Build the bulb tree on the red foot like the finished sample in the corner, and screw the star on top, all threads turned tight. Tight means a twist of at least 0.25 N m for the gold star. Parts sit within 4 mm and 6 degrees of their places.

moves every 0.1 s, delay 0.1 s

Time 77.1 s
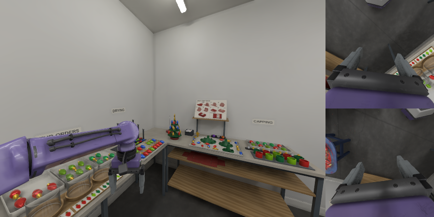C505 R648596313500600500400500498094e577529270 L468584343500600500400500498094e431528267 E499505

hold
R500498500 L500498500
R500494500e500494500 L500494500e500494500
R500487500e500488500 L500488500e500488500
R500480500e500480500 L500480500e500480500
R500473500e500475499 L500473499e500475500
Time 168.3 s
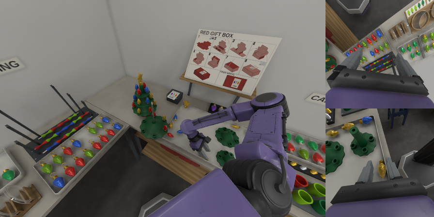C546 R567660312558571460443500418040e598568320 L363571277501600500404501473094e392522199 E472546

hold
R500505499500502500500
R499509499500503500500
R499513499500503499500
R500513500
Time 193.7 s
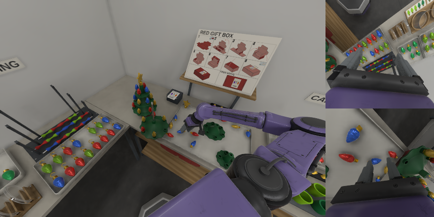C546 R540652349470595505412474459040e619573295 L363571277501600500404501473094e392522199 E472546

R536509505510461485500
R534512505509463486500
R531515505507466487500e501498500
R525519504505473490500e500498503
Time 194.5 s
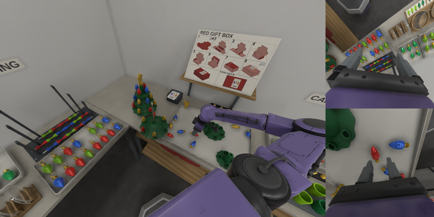C546 R557661351488599506451500413040e619573294 L363572277501600500404501473094e392522199 E472546

hold
hold
hold
R503506504499499499500
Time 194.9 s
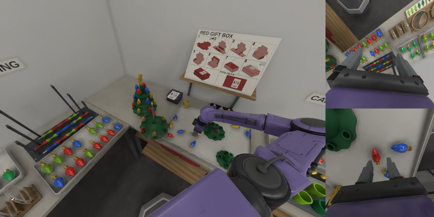C546 R557663351489599506452500412040e619574295 L363572277501600500404501473094e392522199 E472546

R505512507499498499500
R505518507
R504521505
R502519502
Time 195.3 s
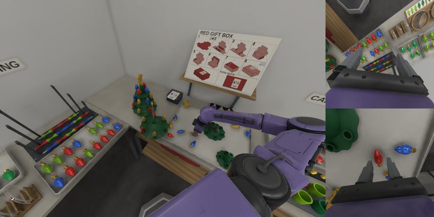C546 R558667353489599505453500412040e617574297 L363572277501600500404501473094e392522199 E472546

R501516501
R500512500
R500508500500500500495
R500505500
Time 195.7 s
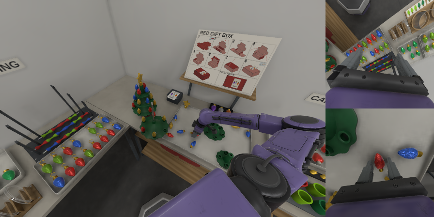C546 R558671353489599505453500411035e616575299 L363571277501600500404501473094e392522199 E472546

R500502500500500500495
R500501500
R500500500500500500495
hold
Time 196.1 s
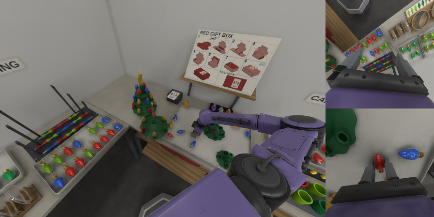C546 R558672353489599505454500411028e616575299 L363571277501600500404501473094e392522199 E472546

R500499500
R500492500
R499481500500501501495
R494465500497506504500
R488453499494512507500
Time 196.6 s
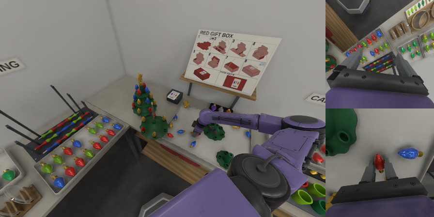C546 R558669353489599505453499412028e617575297 L363572277501600500404501473094e392522199 E472546

R481452499488520511500
R475458499484526514500
R472468499481530516500
R470475500479531516500
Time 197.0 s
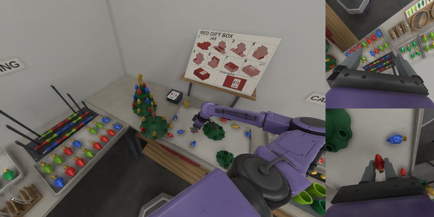C546 R553655353478598497437484424028e618574296 L363572277501600500404501473094e392522199 E472546

R469481499477531515500
R469484499475531514500
R468487499474530513500
R469489500472529513500
